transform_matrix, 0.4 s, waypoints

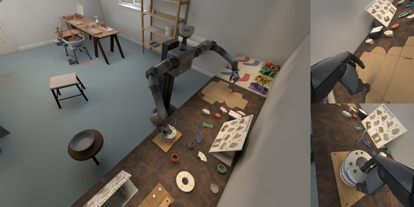R 415 -615 863, -11 -11 -99, 74 66 -16, 14, tips 17 26 123, 25 68 125, 6 45 63, -14 43 57. L 518 539 907, 3 -4 -100, -90 44 -5, 31, tips 16 -14 123, 26 -78 125, 6 -44 75, -13 -40 66. Base. Camera 788 -1113 1859, -48 50 -72, 69 72 4
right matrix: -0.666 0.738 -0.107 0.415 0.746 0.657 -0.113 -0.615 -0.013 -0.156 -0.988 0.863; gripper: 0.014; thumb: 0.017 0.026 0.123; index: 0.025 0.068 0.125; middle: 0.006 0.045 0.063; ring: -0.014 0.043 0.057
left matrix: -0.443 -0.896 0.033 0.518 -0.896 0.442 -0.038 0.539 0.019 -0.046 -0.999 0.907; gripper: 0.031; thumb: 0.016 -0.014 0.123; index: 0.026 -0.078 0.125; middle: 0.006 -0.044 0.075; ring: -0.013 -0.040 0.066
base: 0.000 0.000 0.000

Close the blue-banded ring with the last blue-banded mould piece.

right matrix: -0.666 0.739 -0.107 0.417 0.746 0.656 -0.114 -0.613 -0.014 -0.156 -0.988 0.851; gripper: 0.000; thumb: 0.021 0.050 0.115; index: 0.023 0.040 0.113; ring: -0.013 0.043 0.057
left matrix: -0.443 -0.896 0.031 0.518 -0.896 0.442 -0.041 0.539 0.023 -0.046 -0.999 0.907; thumb: 0.016 -0.013 0.123; index: 0.026 -0.079 0.125; middle: 0.006 -0.044 0.074
